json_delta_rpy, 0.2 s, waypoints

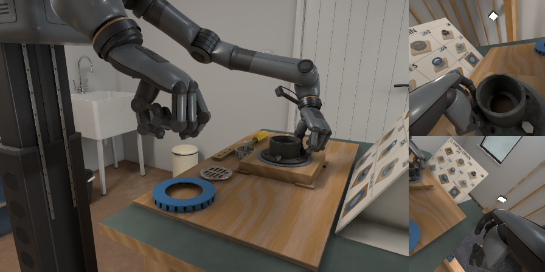R 482 -203 204, 1 0 -100, 99 16 1, 9, tips 17 29 107, 25 64 109, 6 44 75, -13 40 67. L 623 262 53, -19 -17 -97, -66 75 0, 1, tips 17 -33 108, 25 -56 109, 6 -44 65, -13 -42 58. Base. Camera 690 -535 319, -41 87 -27, 91 42 0

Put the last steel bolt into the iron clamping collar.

{"right": {"position": {"x": 0.1, "y": -0.2, "z": 0.1}, "thumb": {"thumb_x": -0.1, "thumb_y": 0.0, "thumb_z": -0.1}, "index": {"index_x": 0.1, "index_y": 0.1, "index_z": 0.2}, "middle": {"middle_x": 0.0, "middle_y": 0.0, "middle_z": 0.1}, "ring": {"ring_x": 0.0, "ring_y": 0.0, "ring_z": 0.1}}, "left": {"position": {"x": 0.9, "y": 0.5, "z": 1.2}, "grip": 0.03, "thumb": {"thumb_x": 0.0, "thumb_y": 1.9, "thumb_z": 0.1}, "index": {"index_x": 0.0, "index_y": -1.8, "index_z": 0.3}, "middle": {"middle_x": 0.0, "middle_y": 0.0, "middle_z": 0.3}, "ring": {"ring_x": 0.1, "ring_y": 0.5, "ring_z": 0.3}}}
